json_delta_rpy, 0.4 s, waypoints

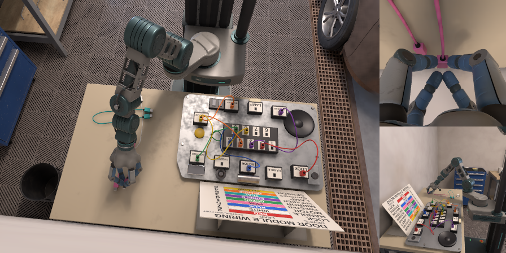R 673 -252 56, 65 -5 -76, 58 67 45, 17, tips 0 -23 156, 23 0 157, 0 13 152, -13 0 152. Base. Camera 830 6 1074, -38 -3 -93, -11 99 1

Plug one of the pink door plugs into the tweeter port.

{"arm": {"position": {"x": -38.1, "y": -8.1, "z": 105.2}, "rotation": {"roll": 0.7, "pitch": -6.0, "yaw": -5.8}, "grip": 0.00, "thumb": {"thumb_x": 0.0, "thumb_y": 10.5, "thumb_z": -4.5}, "index": {"index_x": -16.5, "index_y": 0.0, "index_z": -8.0}, "middle": {"middle_x": 0.0, "middle_y": -5.5, "middle_z": -3.0}, "ring": {"ring_x": 6.1, "ring_y": 0.0, "ring_z": -3.0}}}
